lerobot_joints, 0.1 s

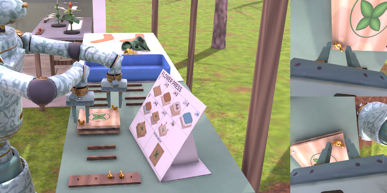R joints 101 44 -95 120 118 -103 18, 443 -168 64, 0 0 -100, -100 1 0, 40. L joints 94 -1 -80 58 115 -114 -5, 587 -22 67, 1 0 -100, -98 19 -1, 40. Torso joints 229. Base. Camera 562 -1607 735, 10 93 -37, 100 -10 2
{"right_j1.pos": 101.5, "right_j2.pos": 44.4, "right_j3.pos": -95.0, "right_j4.pos": 119.7, "right_j5.pos": 118.2, "right_j6.pos": -102.7, "right_j7.pos": 18.4, "right_grip.pos": 36, "left_j1.pos": 94.0, "left_j2.pos": -1.0, "left_j3.pos": -80.1, "left_j4.pos": 58.2, "left_j5.pos": 114.7, "left_j6.pos": -114.3, "left_j7.pos": -5.0, "left_grip.pos": 36, "t1.pos": 229.2, "forward.pos": 0.0, "left.pos": 0.0, "turn_left.pos": 0.0}

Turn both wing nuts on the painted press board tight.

{"right_j1.pos": 98.0, "right_j2.pos": 44.4, "right_j3.pos": -91.1, "right_j4.pos": 119.9, "right_j5.pos": 118.2, "right_j6.pos": -106.5, "right_j7.pos": -9.8, "right_grip.pos": 36, "left_j1.pos": 96.0, "left_j2.pos": -0.7, "left_j3.pos": -84.0, "left_j4.pos": 58.3, "left_j5.pos": 116.8, "left_j6.pos": -111.3, "left_j7.pos": 24.0, "left_grip.pos": 36, "t1.pos": 229.2, "forward.pos": 0.0, "left.pos": 0.0, "turn_left.pos": 0.0}
